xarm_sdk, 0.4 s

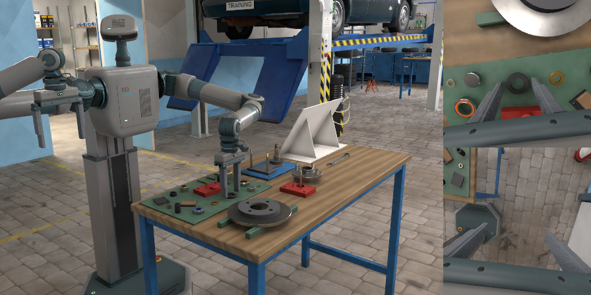R 325 -456 297, 0 0 -100, 0 -100 0, 128. L 605 56 21, 0 0 -100, 0 -100 0, 64. Base. Camera 1609 -1095 621, -65 71 -27, 75 67 -3
right.set_servo_cartesian([325.2, -456.2, 296.8, -179.9, 0.1, 0.0])
right.set_gripper_position(850)
left.set_servo_cartesian([604.5, 56.1, 20.9, -179.9, -0.1, 0.1])
left.set_gripper_position(425)
base.move(0.0, 0.0, 0.0)

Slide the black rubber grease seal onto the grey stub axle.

right.set_servo_cartesian([324.8, -456.1, 296.8, -180.0, 0.0, 0.0])
left.set_servo_cartesian([604.5, 55.9, 14.0, -180.0, -0.2, 0.1])
base.move(0.0, 0.1, 0.0)
